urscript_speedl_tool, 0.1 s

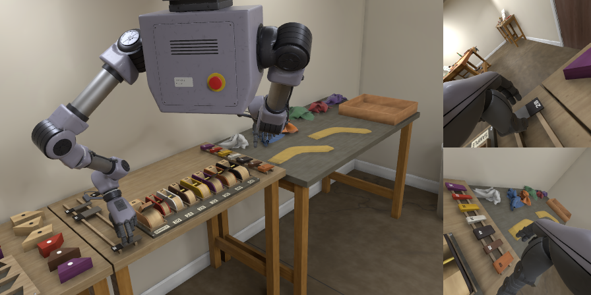R 129 681 1675, -6 100 -4, 38 6 92, 96, tips 15 -12 123, 26 105 124, 5 106 125, -16 106 122, -40 102 103. L -399 803 1153, 0 100 0, -63 0 78, 37, tips 15 -21 124, 23 -73 125, 5 -73 126, -11 -40 66, -27 -38 59. Base. Camera 1698, -2 39 92, 100 6 0

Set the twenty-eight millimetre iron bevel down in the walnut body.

speedl(in_tool([0.000, 0.000, 0.000, 0.00, 0.00, 0.00]), a=5) # right
rq_move(0) # right
set_thumb([0.000, 0.000, 0.000]) # right
set_index([0.000, 0.000, 0.000]) # right
set_middle([0.000, 0.000, 0.000]) # right
set_ring([0.000, 0.000, 0.000]) # right
set_little([0.000, 0.000, 0.000]) # right
speedl(in_tool([-0.001, -0.004, 0.067, 0.00, 0.00, 0.00]), a=5) # left
rq_move(155) # left
set_thumb([0.000, 0.000, 0.000]) # left
set_index([0.000, 0.000, 0.000]) # left
set_middle([0.000, 0.000, 0.000]) # left
set_ring([0.000, 0.000, 0.000]) # left
set_little([0.000, 0.000, 0.000]) # left
set_base([0.000, 0.000, 0.00])
